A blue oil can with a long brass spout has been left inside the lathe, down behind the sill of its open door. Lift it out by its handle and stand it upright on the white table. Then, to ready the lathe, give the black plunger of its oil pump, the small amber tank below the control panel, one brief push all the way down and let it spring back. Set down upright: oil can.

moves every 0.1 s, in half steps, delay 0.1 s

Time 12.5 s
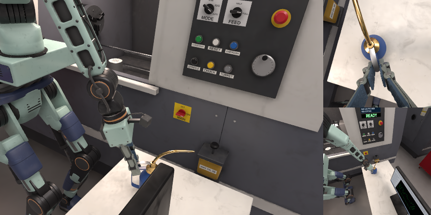C530 R488627383529596501504500400012e429480387

hold
hold
R499500499500500500526
hold
hold
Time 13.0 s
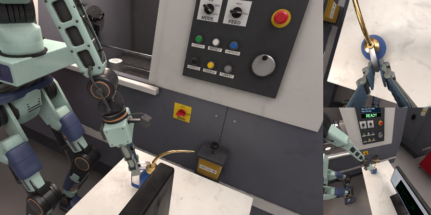C530 R488627383529596501504500400023e429481387

hold
hold
hold
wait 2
R494490500
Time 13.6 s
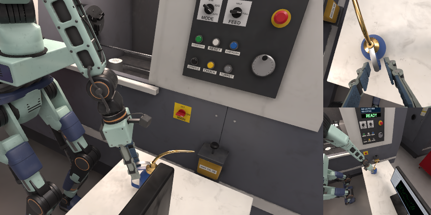C530 R487627383529596501504500400039e429480387

R486474501
R477450501
R479430505500496500500
R506422517501490499500
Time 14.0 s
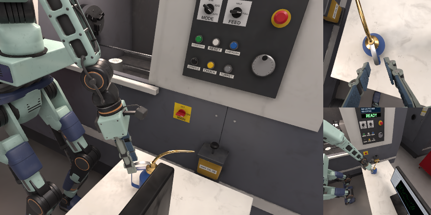C530 R484619383529596501505500400038e424476388

R541426532500484497491
R572448546501480496500
R585470555501478496481
R589488557503478497500
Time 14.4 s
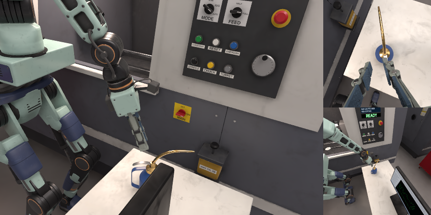C530 R497605392531595505519499402024e419470389

R593496558501478496484
R595506556501480496500
R593512555501480496489
R590516552501480496500e555558496
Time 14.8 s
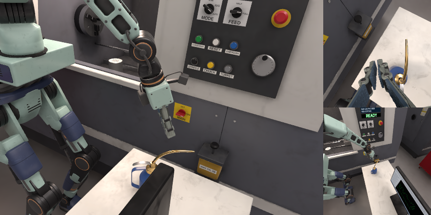C530 R514605403532594511533500405004e428476389

R592518554503482494500
R593520552503482494500
R592522551501482496500
R592524551501482496500
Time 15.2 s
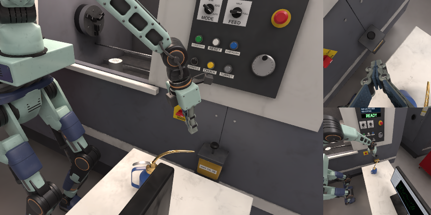C530 R537610416532593518548500412000e444494390

R590524550501482496500
R584526544501482496500
R570526536501486496500
R546526523501492496500
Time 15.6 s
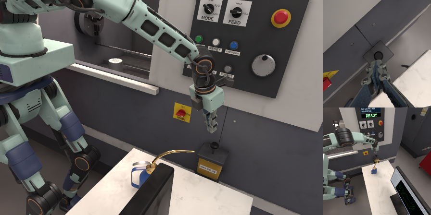C530 R555616426531592523559501419000e456511397

R520524510500496497500
R506514503
hold
hold
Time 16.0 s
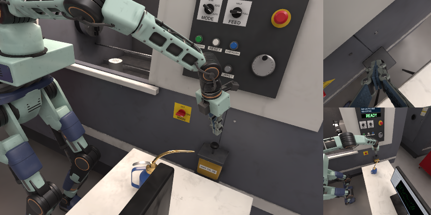C530 R558619428531592524560500420000e458515399

hold
hold
hold
R506514503
R510530504
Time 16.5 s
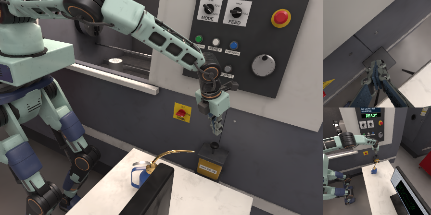C530 R558620428532592524560500420000e458515399

R507538504
R504536501
R501536501
R501536501
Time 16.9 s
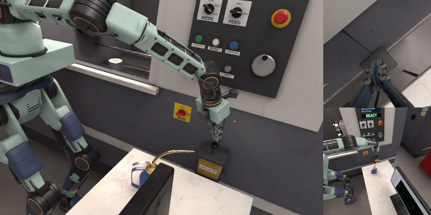C530 R559628428531592524560500420000e460522401

R500540500
R501540499
R499548499
R499556499
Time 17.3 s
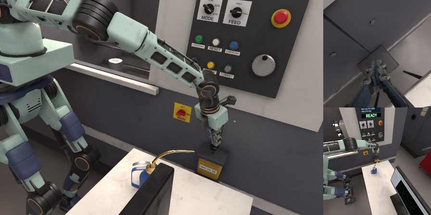C530 R559633429532592524560500420000e461526401

R499558499
R499558499
R504512498500500500500
R504512498500500500500
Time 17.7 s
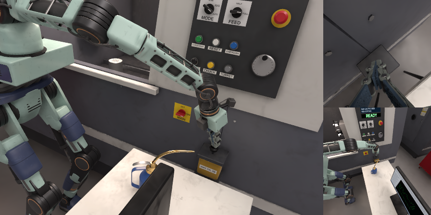C530 R559634429532591524560500420000e461527402

hold
hold
hold
R501522501
R500520500
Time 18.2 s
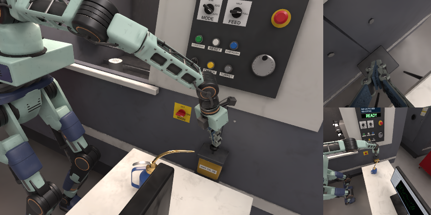C530 R559633428533591524560500420000e461526401

R500518500
R500518500
R499516501
R499516501
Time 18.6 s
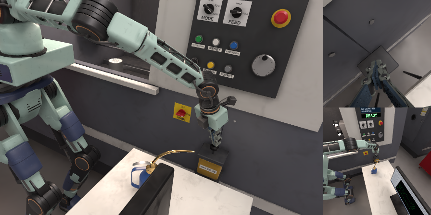C530 R559633428533591524560500420000e461525401

R497514500
hold
R497514500
R497512500
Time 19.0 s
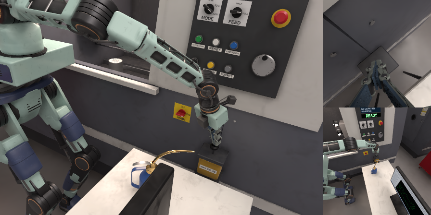C530 R559632428533591524560500420000e461525401

R497508500
R496502499
R496484496500500503506
R491460492
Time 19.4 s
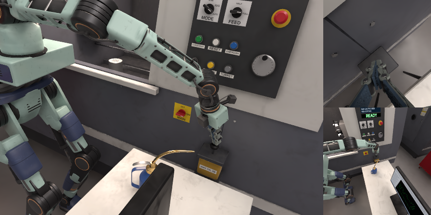C530 R559631428533591524560499420000e460524401

R488438484500500500540
R475424471500500500540
R466428461500500500540
R463440461501500501540
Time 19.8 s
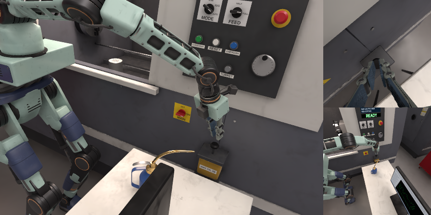C530 R556619425533592524560500420019e456513397

R469458469501500501540
R479472478501500501540
R488486486500498500535
R496496496
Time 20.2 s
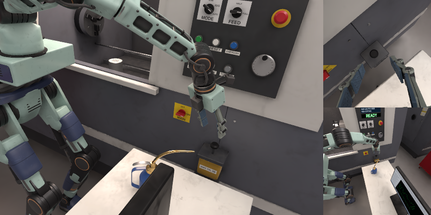C530 R549609417533591524560500420083e449504390

R500500500
hold
hold
hold
